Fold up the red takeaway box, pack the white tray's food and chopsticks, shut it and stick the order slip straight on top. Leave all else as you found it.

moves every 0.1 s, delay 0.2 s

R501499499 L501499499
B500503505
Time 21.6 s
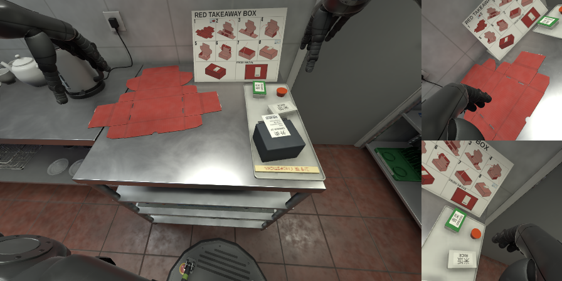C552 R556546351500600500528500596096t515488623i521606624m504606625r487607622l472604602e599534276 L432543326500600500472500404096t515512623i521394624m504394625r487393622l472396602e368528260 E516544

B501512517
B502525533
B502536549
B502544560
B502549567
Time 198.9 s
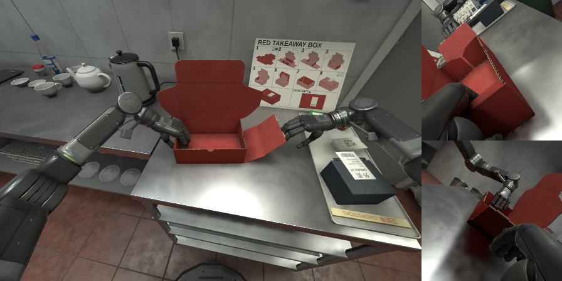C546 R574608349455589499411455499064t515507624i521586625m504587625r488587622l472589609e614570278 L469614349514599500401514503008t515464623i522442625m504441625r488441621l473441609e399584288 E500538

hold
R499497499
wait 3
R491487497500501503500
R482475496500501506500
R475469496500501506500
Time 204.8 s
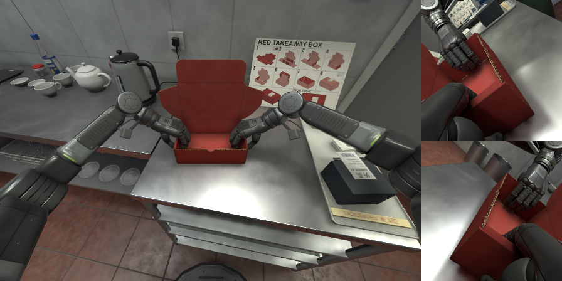C546 R528614347487599499401487501014t515535622i521564625m504565624r487565621l472564609e604565288 L469614349514599500401514503006t515463623i521443625m504442625r488439621l473441609e400584288 E500538

Rt503520492m501494498r500496499l501497499 Lt500498500i500503500m500501500l501500500
Rt503521491i500482493m500494498 Lt500498500l501501500
Rt502522491i499481493m500493498 Lt500499500i500502500m499500500r500499500
Rt502523490i498481492r500497499l500498500 Ll500501500
Rt502524490i498480492m500493498 Li500501499
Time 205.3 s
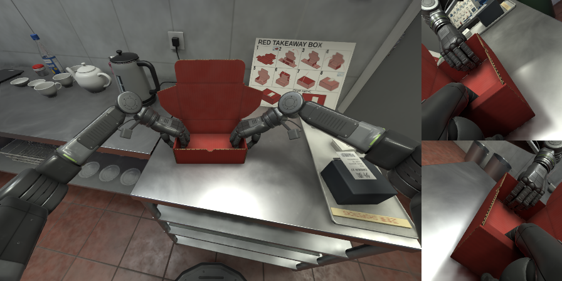C546 R528614347487599499401487501009t515538622i522561625m504562623r488562620l473562609e604565289 L469614349514599500401514503007t515465624i521443626m504443625r488439621l473441609e400584288 E500538

Rt503525489m500493497r500497499 Lt500499499
Lr500499500
Ri498480491l500497499
Li500501500
Lm501500500
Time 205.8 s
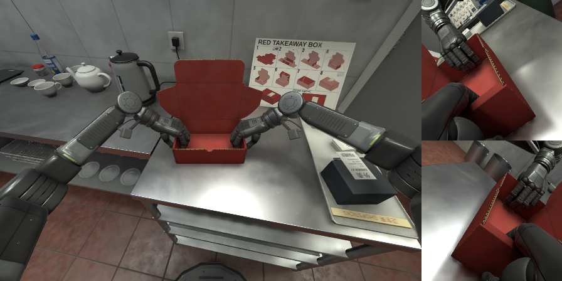C546 R528614347487599499401487501005t515539622i522559625m504560624r488561620l473562609e604565289 L469614349514599500401514503009t515467624i521443625m503442625r488438621l473442609e400584288 E500538

Lr500499500
Rt503522490r500498500l501498500
Lt500498500
hold
Rr501497499l501497499 Lr500499500
Rt502521491i499482492
Rt501510496i500491497m500497499r500499500l500499500 Lt500499500i500501500
Rt501500500i501500500m500501500r499500500l500501500 Lt500500499i500499500r500501500
Rt500499500i501501500r499501500l500501500 Lt500501500m500499500r500499500l500499500
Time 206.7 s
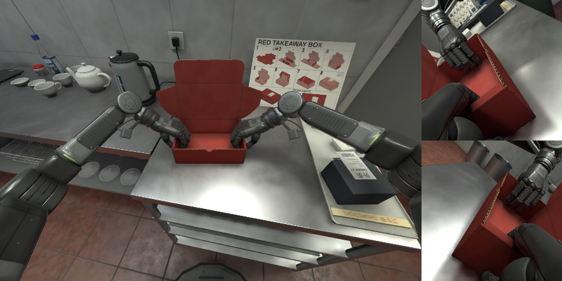C546 R528614347487599499401487501004t515540622i520558625m504559623r488560620l473560609e604565289 L469614349514599500401514503010t515468625i521443626m504442625r488436621l473442609e400584288 E500538

Rt500499500i500501500m500502500r500502500l500502500 Lt500502500i500498500m500498500r500498500l500498500
Rt500499500i499501500m500502500r500503500l500502500 Lt500503500i500498500m500497500r500497500l500497500
Rt500498500i500502500m500503500r500503500l500504500 Lt500504500i500497500m500496500r500496500l500496500
Rt500488501i500510499m500510500r500509500l500510500 Lt500508500i500489499m500490500r500491500l500492500
Rt500482501i500514499m500513500r500511501l500512500 Lt500511500i500484499m500486500r500488500l499486500
